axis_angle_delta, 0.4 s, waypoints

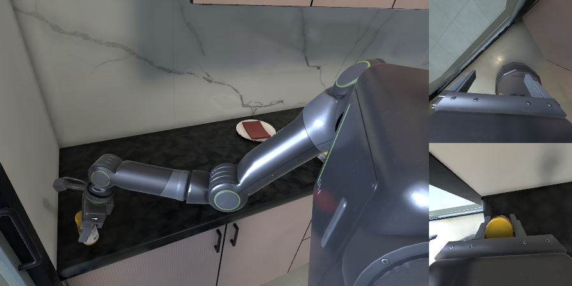R 663 -11 894, 32 28 -91, 65 -76 0, 42. L 426 236 753, 0 0 -100, 0 -100 0, 110. Camera 227 294 1512, 24 -78 -57, -94 -34 8

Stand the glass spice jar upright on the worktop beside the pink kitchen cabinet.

right position: -7.2 -12.9 1.0; rotation: 0.45 -0.22 0.87 0.1; gripper: 3.2
left position: -0.1 -0.1 0.0; rotation: 0.94 -0.32 -0.07 0.1
